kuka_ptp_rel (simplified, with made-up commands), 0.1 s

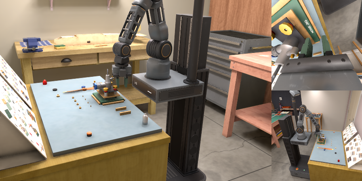R joints -14 8 143 1 30 -60, 323 69 97, -1 0 -100, -96 27 1, 31. Torso joints 532. Base. Camera 852 1285 550, -42 -84 -34, -90 44 2

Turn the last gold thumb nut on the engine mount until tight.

PTP_REL {A1 -1.81, A2 0.78, A3 -1.09, A4 0.02, A5 0.29, A6 1.80}
GRIP(31.2)
